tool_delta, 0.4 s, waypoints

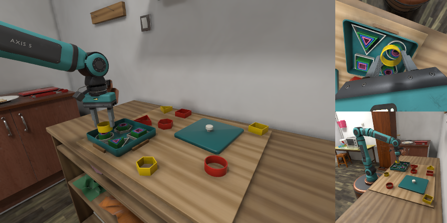R -261 252 589, 1 100 0, -99 1 14, 54. Base. Camera 340, -2 34 94, 100 5 0

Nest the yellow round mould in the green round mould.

R488516509500499500498 B500500500
